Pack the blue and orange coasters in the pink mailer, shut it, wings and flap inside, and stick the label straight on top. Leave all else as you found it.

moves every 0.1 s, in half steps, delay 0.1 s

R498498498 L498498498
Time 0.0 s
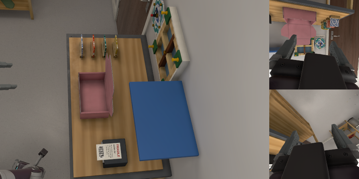C559 R447820325479590538406470520094e421714281 L418793416579550536467485593094e362704363

B501503499
B503509497
B506518493
B509528489
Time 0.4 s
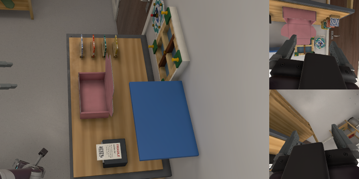C559 R447820327480590538407470520094e421714284 L419793418579549535468484593094e363704367

B511538486
B514546484
R500500504 B516552481
B518557479
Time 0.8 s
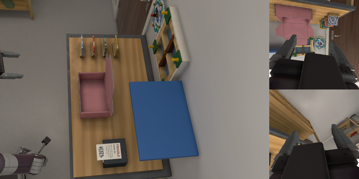C559 R448820343482590539408470525094e421714301 L425793435581550532472485595094e366704385

B520563477
B521566476
B522568474
B522568474
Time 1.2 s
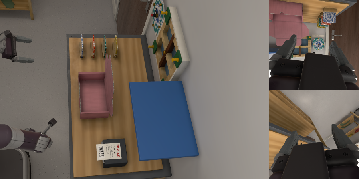C559 R452820365484590540410470531094e421714325 L435793459583550526479485597094e373704413

B522567475
L500498496 B521565476
B519562477
B517556479
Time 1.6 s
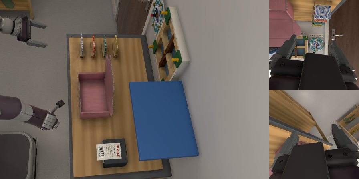C559 R457820387487590541412470538094e424714349 L447794482584550520486485598094e382704440

B516551482
B514544484
B511534487
B508526490
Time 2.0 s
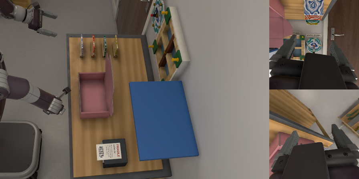C559 R461820402489590541414470542094e426714365 L456794497585550515491485598094e389704458

B505516494
B502507498
hold
hold
